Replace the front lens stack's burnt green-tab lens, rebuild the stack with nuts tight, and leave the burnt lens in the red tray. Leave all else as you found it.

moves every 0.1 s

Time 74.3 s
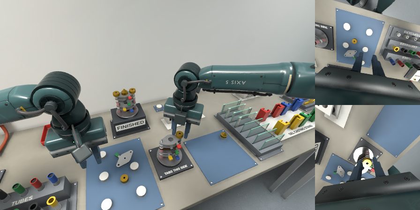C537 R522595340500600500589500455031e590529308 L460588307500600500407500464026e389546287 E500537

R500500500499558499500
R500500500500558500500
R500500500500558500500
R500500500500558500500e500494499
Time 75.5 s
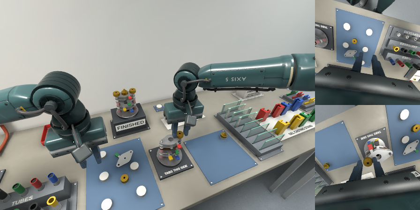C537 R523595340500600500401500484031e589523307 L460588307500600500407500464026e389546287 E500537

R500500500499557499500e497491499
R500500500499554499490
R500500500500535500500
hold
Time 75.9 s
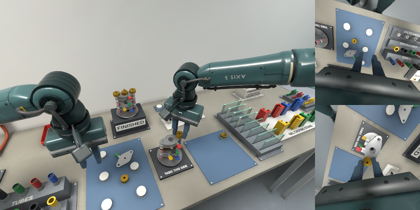C537 R522595340500600500415500552025e588521307 L460588307500600500407500464026e389546287 E500537

hold
R501500500500496500500
R501500500500477500500
R501500500500456500500
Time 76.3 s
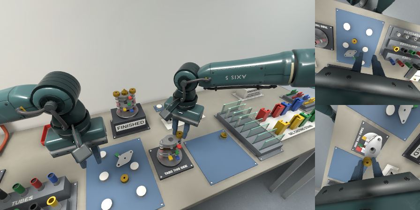C537 R522595340500600500409500542025e588521307 L460588307500600500407500464026e389546287 E500537

R501500500500444500500
R501500500501441500500
R501500500501442501500
R501500500500442501500e502504500
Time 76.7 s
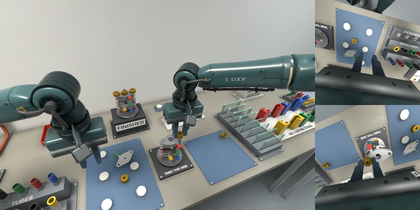C537 R522595340500600500407500463025e589524307 L460588307500600500407500464026e389546287 E500537

R501500500500441500500
R501500500500442500500
R502500500500442500500
R502500500501442500500
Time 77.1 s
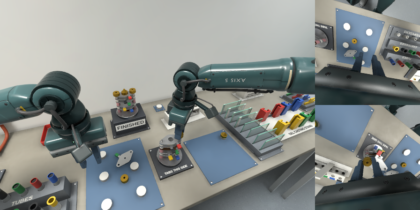C537 R522595340500600500466500406025e589526308 L460588307500600500407500464026e389546287 E500537

R501500500501442500500
R501500501500442500500e501502500
R501500501500442500500
R501500500500442501500
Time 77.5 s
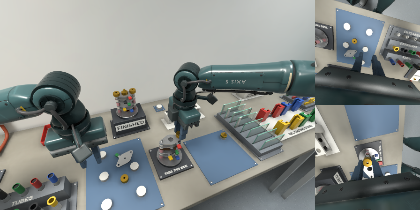C537 R522595340500600500547500412025e590528308 L460588307500600500407500464026e389546287 E500537

R501500500500442501500
R501500500500442500500
R501500500501443500500e500501500
R501500500501443500500
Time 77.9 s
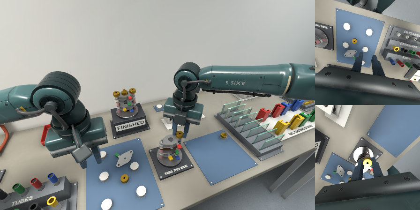C537 R522595340500600500597500476025e590530308 L460588307500600500407500464026e389546287 E500537

R500500500500442500500
R501500500500442500500
R501500500500442500500
R501500500500446500500
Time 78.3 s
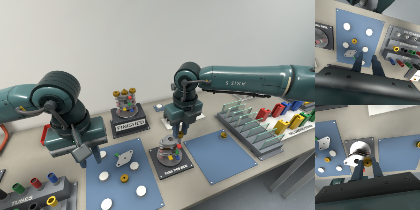C537 R522595340500600500583500556025e591532308 L460588307500600500407500464026e389546287 E500537

R501500500500465500500
R501499500
R501498500500498500500
hold
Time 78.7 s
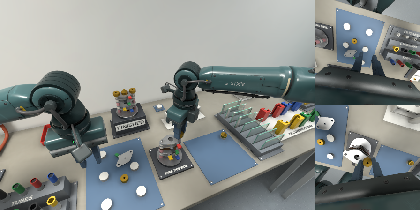C537 R522594340500600499562501579025e591532308 L460588307500600500407500464026e389546287 E500537

hold
hold
R501496500e498492500
R501492500e500491499
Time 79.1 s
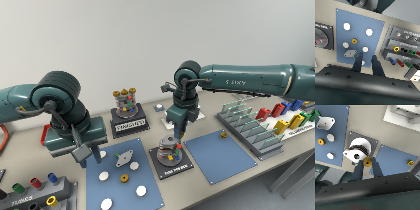C537 R522593340500600499562501579025e591531308 L460588307500600500407500464026e389546287 E500537

R501488501e500492499
R503486501e503494498
R512485504500504500500
R525487508500508500500
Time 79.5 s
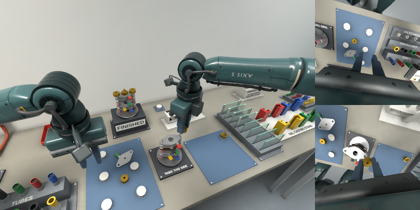C537 R526588341500600500565501576025e592529307 L460588307500600500407500464026e389546287 E500537

R540493513500512500500
R549500515500514500500
R553505516500515499500
R551511515500515499500
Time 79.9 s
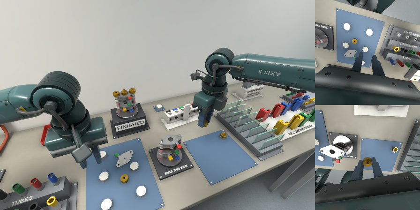C537 R546588348500600500579500562025e603529301 L460588307500600500407500464026e389546287 E500537

R545522514500514499500
R536535511500512500500
R523546507500511500500e507517496
R511551503501510500500
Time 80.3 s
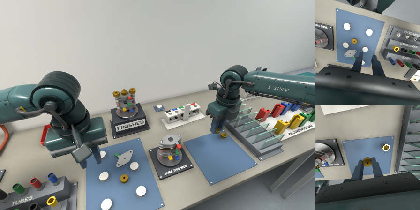C537 R560604352500600499588501547025e610536297 L460588307500600500407500464026e389546287 E500537

R503548501501507499500
R500541499
R500528500500500500500
R500518500
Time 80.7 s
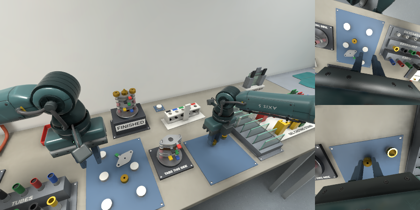C537 R560619352500600500590500543025e608543298 L460588307500600500407500464026e389546287 E500537

R500510500
R500507499500500500511
R500504500
hold
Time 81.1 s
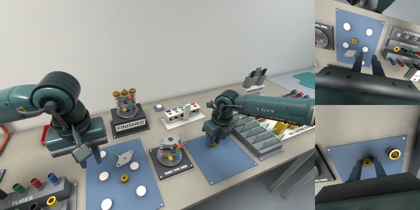C537 R560622352500600500590500543036e608545298 L460588307500600500407500464026e389546287 E500537

hold
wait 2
R500491500
R500482500500500500540
R500474500500500500540
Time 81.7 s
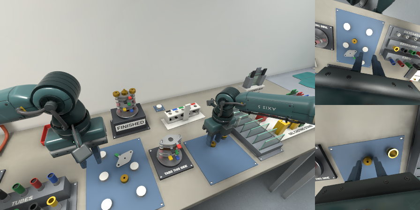C537 R560618352500600500590500543038e608543298 L460588307500600500407500464026e389546287 E500537

R500471500500500500540
R500461500500500500540
R499453500500501500538e503477497
R492449498500502500500
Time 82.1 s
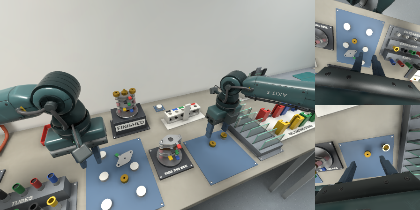C537 R560603352500600500590500543074e610536296 L460588307500600500407500464026e389546287 E500537

R484452496500502500500
R470465491500502500500
R459479487
R451490485499502500500
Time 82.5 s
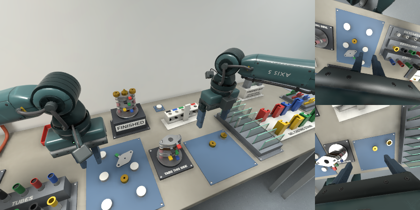C537 R548587348500600500592500540094e606529299 L460588307500600500407500464026e389546287 E500537

R449496484499502500500
R449500484500502500500e470493516
R450501484500502500500
R452504484
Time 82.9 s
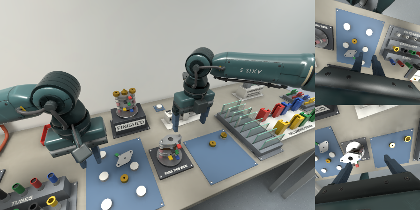C537 R527586341501600500593499537094e593526306 L460588307500600500407500464026e389546287 E500537

R457508486500501501500
R473513492500501501500
R489515497
R498511499
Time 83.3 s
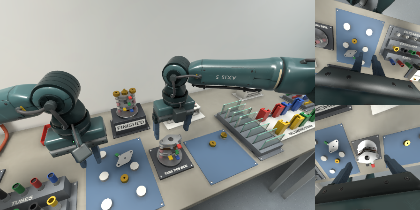C537 R515591337500600500593500536094e585529310 L460588307500600500407500464026e389546287 E500537

hold
hold
hold
hold
R500508500
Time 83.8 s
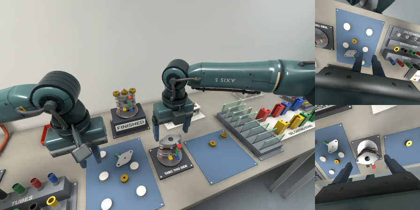C537 R515592337500600500593500536094e585529310 L460588307500600500407500464026e389546287 E500537

R499516499
R499520499
R499518499
R500514500
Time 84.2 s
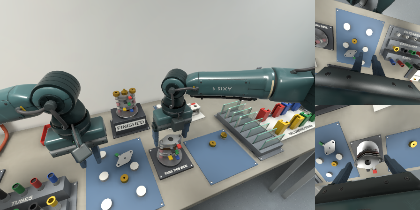C537 R514599337500600500593500536094e584533310 L460588307500600500407500464026e389546287 E500537

R500510500
R500505500
hold
hold
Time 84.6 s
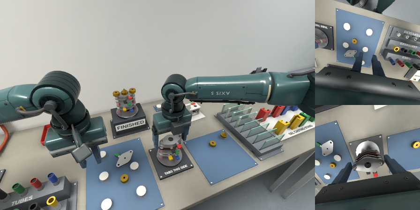C537 R514602337500600500593500536094e584534310 L460588307500600500407500464026e389546287 E500537

R500500500500500500480
hold
hold
hold
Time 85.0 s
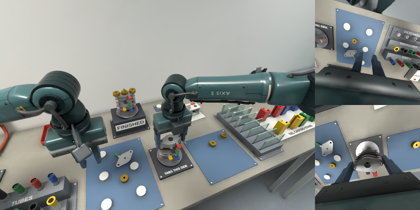C537 R514602337500600500593500536083e584534310 L460588307500600500407500464026e389546287 E500537

hold
hold
R500494500
R500489500
R500482500
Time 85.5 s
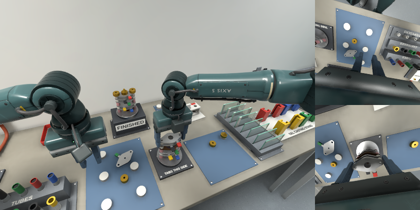C537 R514599337500600500593500536083e584533310 L460588307500600500407500464026e389546287 E500537

R500479500
R500477500
R501476501 L502500501
R507479502 L511500506
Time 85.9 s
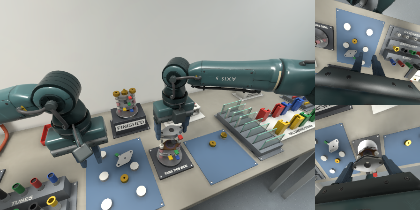C537 R515589337500600500593500536083e585529310 L461588308500600500407500464026e389546287 E500537

R516483505 L523500513
R532491508e523493490 L536500520
R544497511 L545500524
R550500512 L549500526
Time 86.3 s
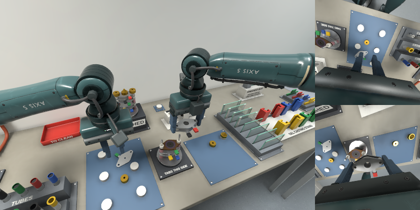C537 R529586341500600500593500536083e594527306 L477588316499600500407499464026e402546299 E500537

R551501512 L549499527500500499500
R550500512 L549499527
R550500513 L549501527
R551500513 L548504526
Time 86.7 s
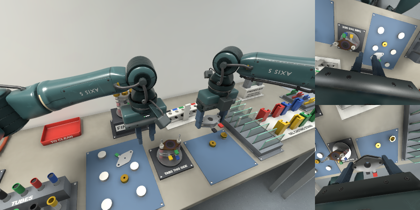C537 R550586346500600500593501536083e607529298 L497588328500600500407500464026e423546309 E500537

R551500513e522501482 L543507524
R549499512e519499483 L527512516
R545499511 L511516507
R533499508 L502512502
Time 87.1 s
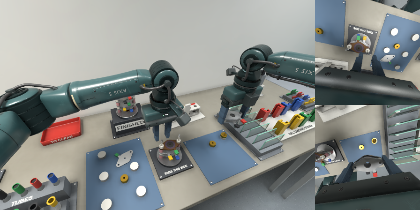C537 R570586351499600500593501536083e615529291 L507593333500600500407500464026e435547312 E500537

R521500505501500499500
R510500503
hold
R500499500
hold
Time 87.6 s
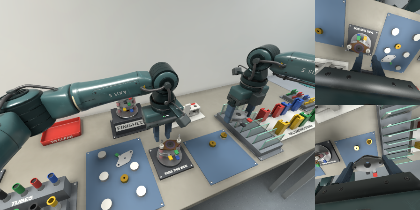C537 R574586352500600500593500536083e617530289 L507594333500600500407500464026e436548312 E500537

hold
L499509499
L499518499
L499522499
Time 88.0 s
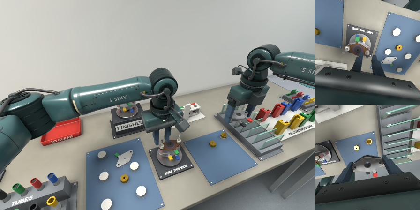C537 R574586352500600500593500536083e617530289 L507599333500600500407500464026e435549311 E500537

L500519500
L500516500
L500511500
L500506500
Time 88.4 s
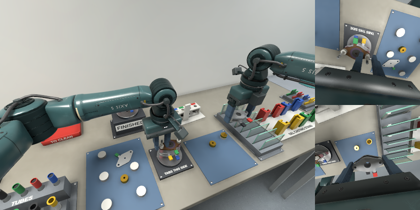C537 R574586352500600500593500536083e617530289 L507605333500600500407500464026e435553311 E500537

hold
hold
L500500500500500500485
hold
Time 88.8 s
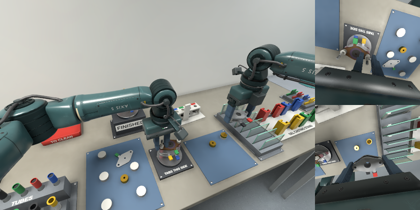C537 R574586352500600500593500536083e617530289 L507605333500600500407500464018e435553311 E500537

hold
hold
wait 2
L500494500
L500487500
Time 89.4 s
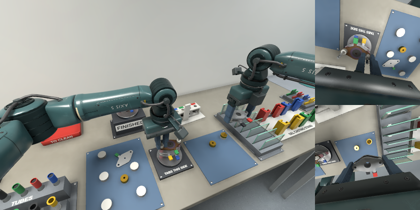C537 R574586352500600500593500536083e617530289 L507603333500600500407500464014e435553311 E500537

L500480500
L500477500
L500475500
L498475498
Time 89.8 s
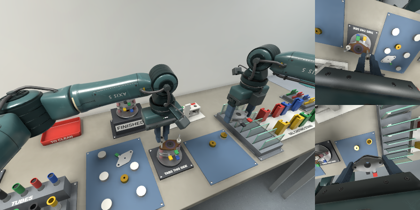C537 R574586352500600500593500536083e617530289 L507594333500600500407500464014e435548312 E500537

L490479490
L479486480
L469495471
L463505465
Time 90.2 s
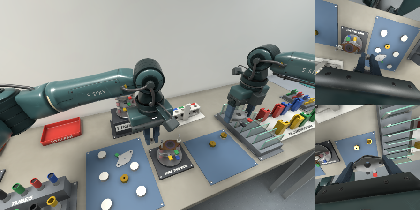C537 R574586352500600500593500536083e617530289 L497589324501600501407501464014e426546310 E500537

L467522469
L475538476
L486550486
L495553495
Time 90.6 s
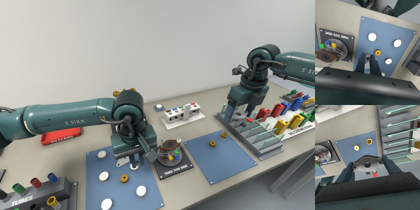C537 R574586352500600500593500536083e617530289 L488605315500600500407500464014e414554304 E500537

L500550499
L500543501
L500530500
L500518500
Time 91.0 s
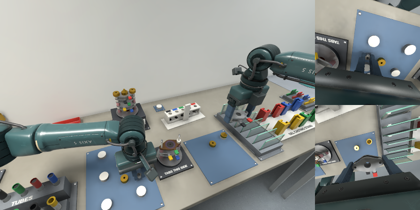C537 R574586352500600500593500536083e617530289 L488621315500600500407500464014e414563302 E500537

L500510500
L500507500500500500512
L500504500
hold
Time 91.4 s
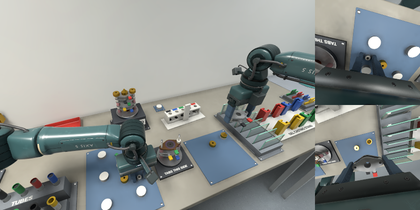C537 R574586352500600500593500536083e617530289 L488624315500600500407500464026e414564301 E500537

hold
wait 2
L500491500
L500482500
L500475501
